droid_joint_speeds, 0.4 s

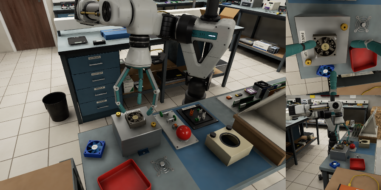R joints 114 41 -92 104 -83 88 -140, 530 -81 158, 19 6 -98, 90 39 20, 81, tips 0 -47 199, 40 24 199, -41 24 199. Torso joints 274. Camera 924 178 531, -71 -42 -56, -51 86 0

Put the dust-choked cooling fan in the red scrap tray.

[-0.16, -0.09, -0.10, -0.20, 0.06, 0.07, -0.12, 0.61, 0.000, 0.014, 0.000, -0.012, -0.007, 0.000, 0.013, -0.005, 0.000, 0.000]
